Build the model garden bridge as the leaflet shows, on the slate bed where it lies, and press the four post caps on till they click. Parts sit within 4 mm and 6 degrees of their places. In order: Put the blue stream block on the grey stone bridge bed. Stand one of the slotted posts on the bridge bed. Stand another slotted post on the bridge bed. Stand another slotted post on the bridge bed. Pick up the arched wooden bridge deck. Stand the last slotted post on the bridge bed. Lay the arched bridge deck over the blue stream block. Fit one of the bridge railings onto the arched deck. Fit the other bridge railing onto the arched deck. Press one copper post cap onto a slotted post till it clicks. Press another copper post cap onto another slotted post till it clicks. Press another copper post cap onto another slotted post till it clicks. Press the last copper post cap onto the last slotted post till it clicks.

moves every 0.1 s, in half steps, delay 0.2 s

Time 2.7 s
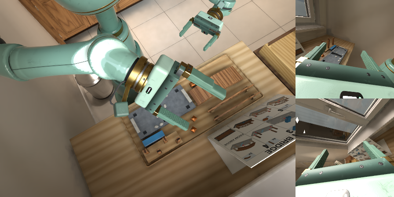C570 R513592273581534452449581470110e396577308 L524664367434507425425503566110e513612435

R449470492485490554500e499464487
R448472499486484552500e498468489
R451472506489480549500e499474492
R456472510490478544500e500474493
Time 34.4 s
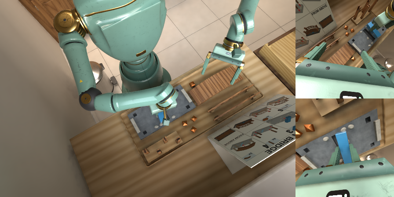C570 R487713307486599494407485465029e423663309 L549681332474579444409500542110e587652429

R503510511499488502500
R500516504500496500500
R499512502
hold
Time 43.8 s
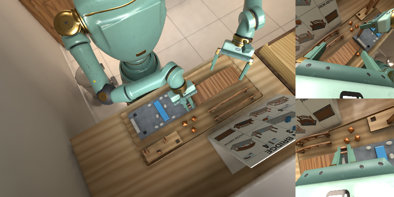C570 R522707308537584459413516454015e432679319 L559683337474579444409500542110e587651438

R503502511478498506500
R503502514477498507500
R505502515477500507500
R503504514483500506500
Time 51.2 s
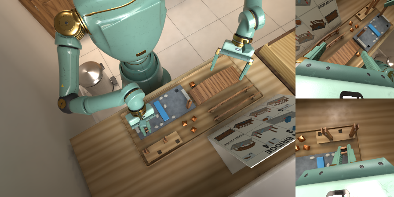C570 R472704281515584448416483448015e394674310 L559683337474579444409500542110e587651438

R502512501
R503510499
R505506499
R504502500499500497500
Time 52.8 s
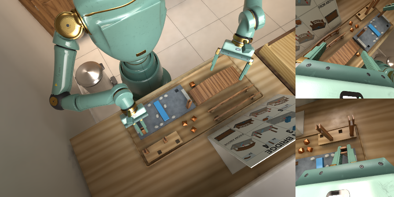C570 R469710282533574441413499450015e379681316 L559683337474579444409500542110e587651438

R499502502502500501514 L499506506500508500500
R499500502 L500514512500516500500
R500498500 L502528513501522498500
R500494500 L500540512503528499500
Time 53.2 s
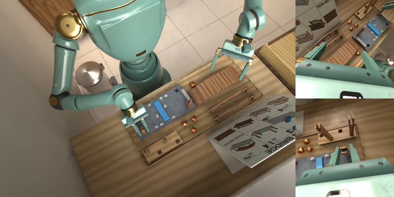C570 R469710282533574442413500450029e379681316 L559685338472579445411500546110e587651438

R500476500 L497546510503530499500
R500456500500500500510 L496548507501530498500
R499444495505500503500 L498552508501532498500
R498442485514500508500 L498556508501532498500
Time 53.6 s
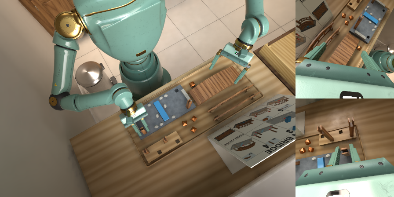C570 R469707282533575442413500450039e379680315 L559694340462580453423500563110e587653438

R498456468521500512500 L496550507501530498500
R498472457527500514500 L499540506501528498500
R497484451530500513500 L500534504501524498500
R497492451527500514500 L498530503503520499500
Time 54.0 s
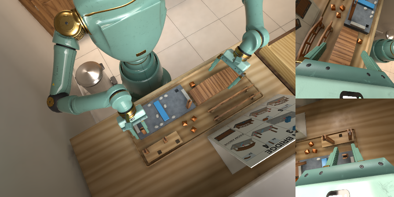C570 R468696277527583451413499450039e383672311 L558705342453580464440500580110e586657434

R497500459521500512500 L498526503
R498506468515500509500 L499520502500502500500
R499514483509500505500 L499512502
R498518496
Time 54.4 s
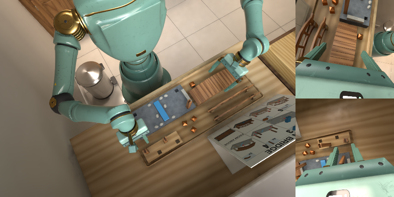C570 R468696267518593468413500450039e391666307 L558712342449581471450499587110e585660430

R497512501
R500504500
R500500500
hold
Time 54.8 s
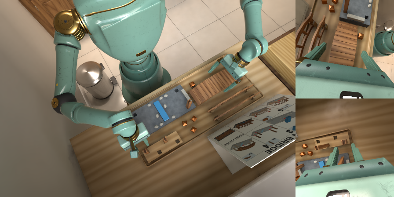C570 R468699266517594470413500450039e393666307 L558713342449581471450500587110e585661430

hold
R503518495500502500488
R506536490
R508544486
R508542486
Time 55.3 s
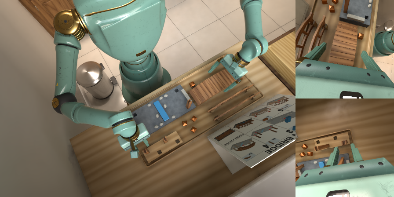C570 R468700265517594470413500451027e394667307 L558712342449581471450500587110e585660430

R506536490 L499500502
R505528491
R503516495
hold
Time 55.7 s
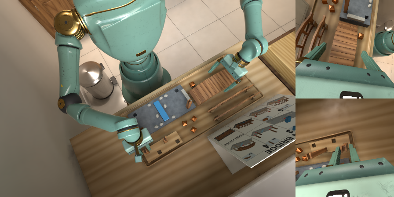C570 R470710262517594470413500451027e396671308 L558713342449581471450500586110e585661430

hold
hold
R500498500500502500472
hold
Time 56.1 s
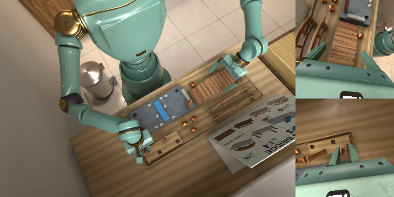C570 R470712261517594470413500451027e397672309 L558713343449581471450500587110e585661430

hold
R499500502
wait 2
R501474503
R502450508501502498500
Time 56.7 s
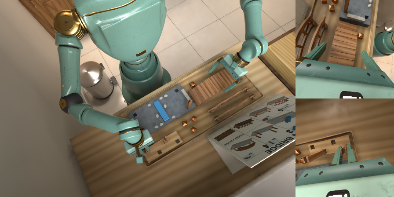C570 R470712261517594470412500452015e397672309 L558713343449581471450500586110e585661430

R511456528504514498500
R521474547505528499500
R524484557505534499500
R523490558505534499500
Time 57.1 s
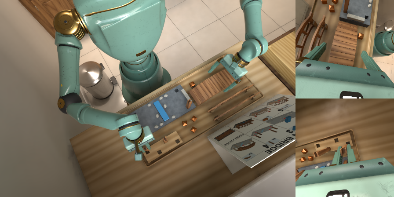C570 R472704265515594470409502459015e397669308 L558713343449581471450500587110e585661430

R524492561505534499500
R526494562505536499500
R529496561507536497500
R528496563507534497500
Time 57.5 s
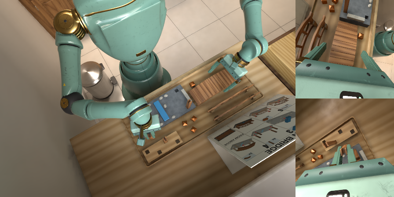C570 R477702278509595470401504484015e402666307 L558713342449581471450500587110e585661430

R526496562505536496500
R526496562505536496500
R527496560505534496500
R525498559505534496500
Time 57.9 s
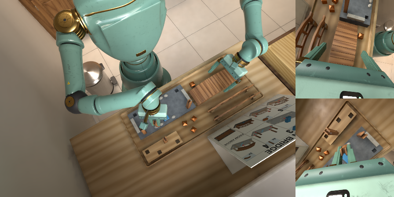C570 R483701292504596471401507512015e409662306 L558713342449581471450500587110e585661430

R526498562503536495500
R526498562503536495500e544480505
R527498560503536495500
R527498560503534495500 L500498500
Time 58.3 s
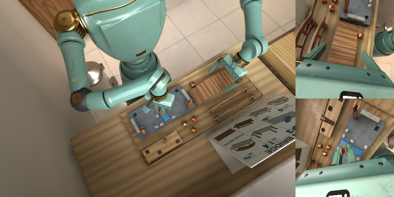C570 R489701305500596473408510538015e417656306 L558713342449581471450500587110e585661430

R526498562503534495500
R528500563501536494500
R529500561501536494500
R526500562501534494500
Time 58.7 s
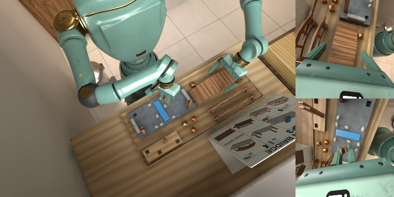C570 R495701319497597475422513561015e427651308 L558713342449581471450500587110e585661430

R526500562500534496500
R525500559500534496500
R521500550500528496500e538490523
R517504538500522496500
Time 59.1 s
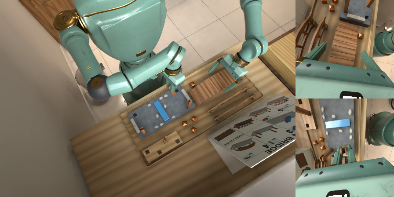C570 R501701332494597476442516580015e438645313 L558713342449581471450500587110e585661430

R508512521
R502516508501504498500
R499512502
R500504500
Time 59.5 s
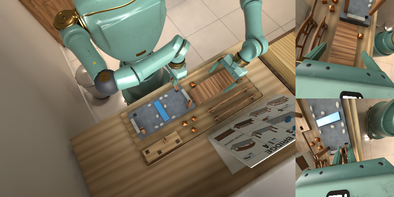C570 R504703339493597477454517587015e444644317 L558713342449581471450500587110e585661430

R500500500
hold
hold
R501504498497500501500
R502508497
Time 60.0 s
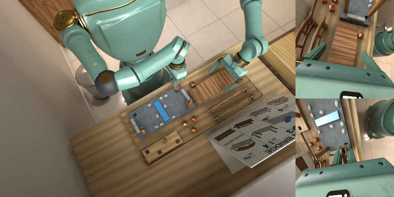C570 R504705339493597477454517587015e444645317 L558713342449581471450500587110e585661430

R503512499
R500514500
R497512501
R493508503
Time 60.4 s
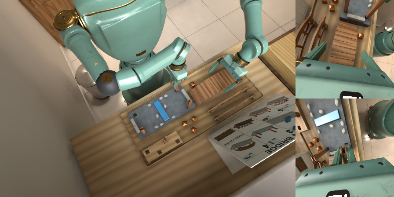C570 R504707339493597476454518587015e445646317 L558713342449581471450500586110e585661430

R495504501501500503500
R497504501502500508500
R503504499503500514500
R510504499505500519500
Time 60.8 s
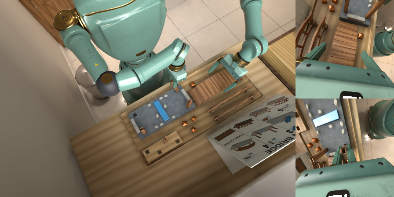C570 R504708339492597476454517587015e445647317 L558713342449581471450500586110e585661430

R513504498507498523500
R513504498507498523500
R510504499504500516500
R507504500503500511500
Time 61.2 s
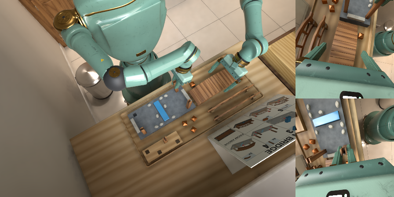C570 R506709338477595480452506587015e451647322 L558713342449581471450500586110e585661430

R504510500
R503514499
R503510499
hold
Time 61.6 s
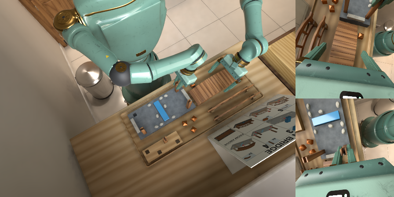C570 R508711338470594482451501587015e456647326 L558713342449581471450500587110e585661430

hold
R500502500500500500515 L502520501500502500492
L502538501
R500500500 L500540500
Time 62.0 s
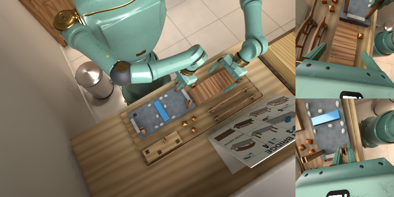C570 R508711337469593482451501587015e456648327 L558713342449581471450500587110e585661430

R500492500 L500532500
R499472502 L499518502
R499450502 L499506502498498499460
R498426499 L499500502498498499460
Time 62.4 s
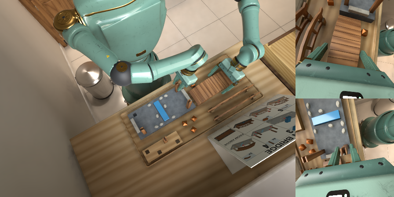C570 R508711337469593482451501587030e456648327 L558721343449581471451500587102e584664429

R496412491500500500510 L499500502500500500490
R489428456 L500500500500500500490
R482454421499500502500e472482476 L500500500500500500490
R478474405500500504500e470500475
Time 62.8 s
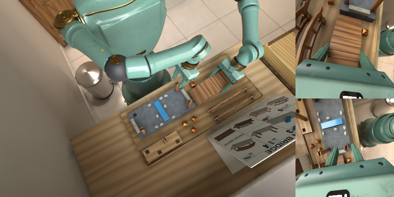C570 R508694335470594482451501587040e455636326 L558722343449581471450500587086e584664430

R477486402500498504500e476506478
R476492400497498505500e476512481
R476498400
R477504398496500502500
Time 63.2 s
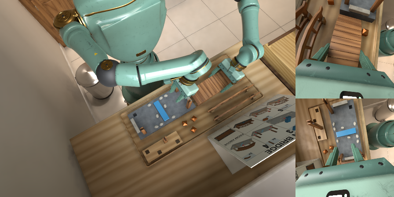C570 R503689314468593482450500587040e449635321 L558722343449581471450500587086e584664430

R478508401496500502500
R478516401496500502500
R479522406496498502500
R482528421498498503500
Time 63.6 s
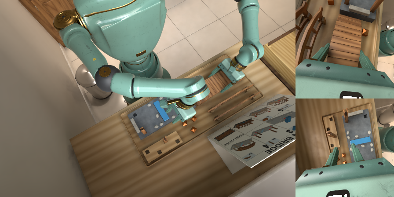C570 R498690292465592481451500587040e447639318 L558722343449581471450500587086e584664430

R487528443496500502500
R493528468
R499524490497498501500
R500514500
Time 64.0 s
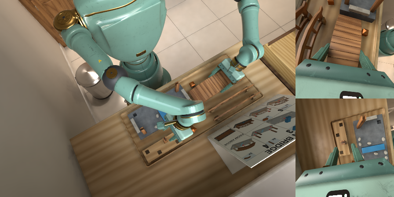C570 R495696277463591480451499587040e451645321 L558722343449581471450500587086e584664430

hold
R500500500
hold
hold
hold
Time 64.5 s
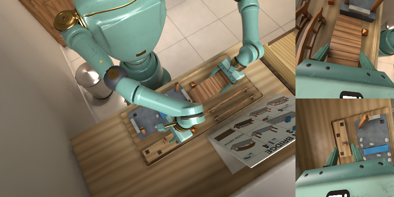C570 R495698276463591479450500587040e451647322 L558722343449581471450500587086e584664430

R493516496500502500488
R487534490
R486542489
R486542492498500499500
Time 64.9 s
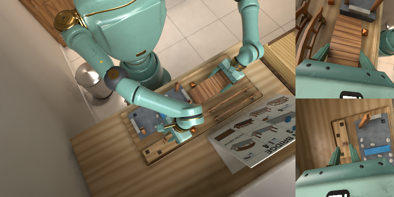C570 R494701275463591479451500587028e451648322 L558722343449581471450500587086e584664430

R487536495
R489528496
R493514496
hold
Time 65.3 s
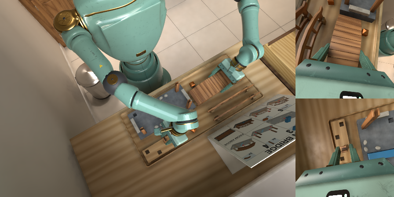C570 R491710273463591479451500587028e448653320 L558722343449581471450500587086e584664430

R499500502
R499500502500500500472
hold
hold
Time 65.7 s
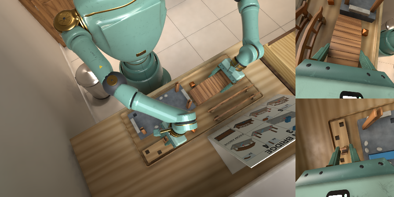C570 R491711273463591479451500587028e448654320 L558722343449581471450500587086e584664430

hold
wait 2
R499472502
R498448503500498500500
R490450508503486499500
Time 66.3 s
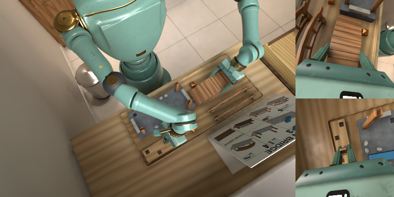C570 R491711273463591479451500587016e448654320 L558722343449581471450500587086e584664430

R485466514505472499500
R480476518507466500500
R475480522507464500500
R474484524506466501500
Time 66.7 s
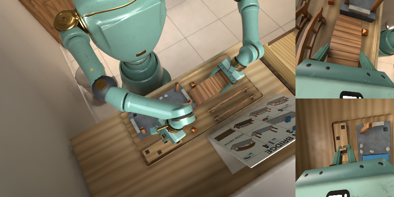C570 R489701275467591475438499579016e440650314 L558722343449581471450500587086e584664430

R473486526506464501500
R475488527506464501500
R475492527506464501500
R472494527506464501500
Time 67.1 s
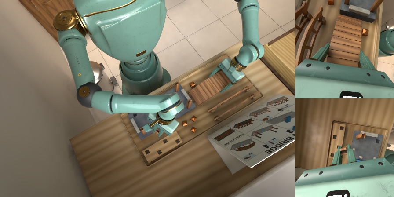C570 R483698280475592471419496559016e427649308 L558722343449581471450500587086e584664430

R472496527508464502500
R475496527507466504500
R475498527505466503500
R472500527505464503500
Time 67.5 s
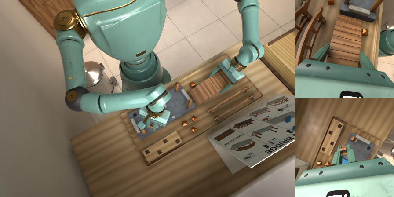C570 R477697286482593469406493535016e416650305 L558722343449581471450500587086e584664430

R472500527505464503500
R474500528505466503500
R474502528504466505500
R472504527504464505500
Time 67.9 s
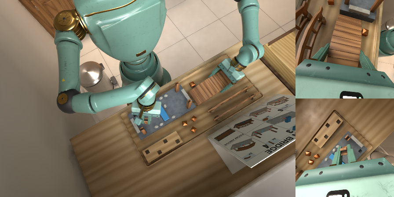C570 R471696292488594468401490508016e407652304 L558722343449581471450500587086e584664430

R472506527504464505500
R473506526504466505500
R474508528503466507500
R475512527503466507500
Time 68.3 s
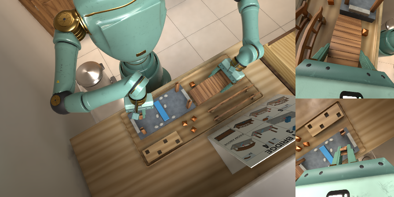C570 R465697298494595468403487480016e399656304 L558722343449581471450500587086e584664430

R476514525504466505500
R479514520502470504500
R485514514501478503500
R492518509501488503500e492526509
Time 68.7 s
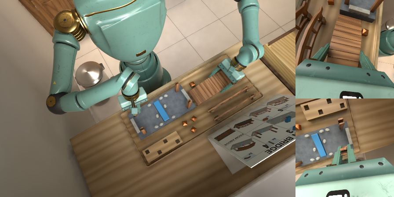C570 R460700304498595470412484455016e392660305 L558722343449581471450500587086e584664430

R498520503
R500514500
hold
hold
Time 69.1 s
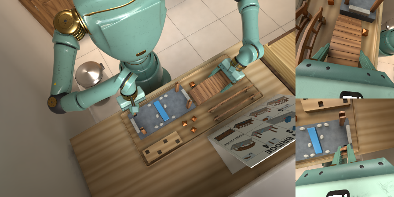C570 R458704305499595470416483448015e389665307 L558722343449581471450500587086e584664430

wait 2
R499506502
R499514502
R500516500
R503512499500502500500
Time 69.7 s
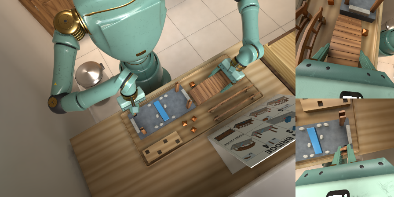C570 R458705305499595470416483449015e389666307 L558722343449581471450500587086e584664430

R504508500
R506504501
R503502499498500496500
R497500501496500491500
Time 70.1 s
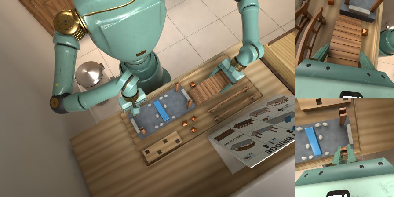C570 R459708305499595470415483449015e389668308 L558722343449581471450500587086e584664430

R492502502494500483500
R488504504494502478500
R485502505493502477500
R485502505493500480500
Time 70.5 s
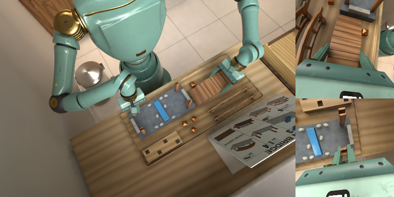C570 R458708305505595468414487450016e386671310 L558722343449581471450500587086e584664430

R491504504496500484500
R493506503497500489500
R495510501
R496514502
